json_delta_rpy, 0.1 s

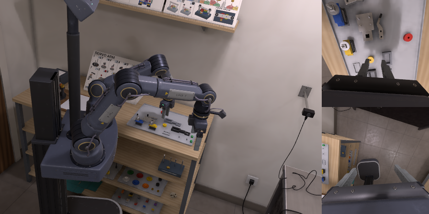R 528 -189 359, 0 0 -100, 0 -100 0, 110. L 449 406 77, -1 0 -100, 55 83 0, 34. Base. Camera 272 -1218 1136, 7 85 -52, 99 -1 13

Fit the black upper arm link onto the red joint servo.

{"left": {"position": {"x": 20.2, "y": -11.6, "z": -3.1}, "rotation": {"roll": 0.2, "pitch": 0.1, "yaw": 2.5}}}
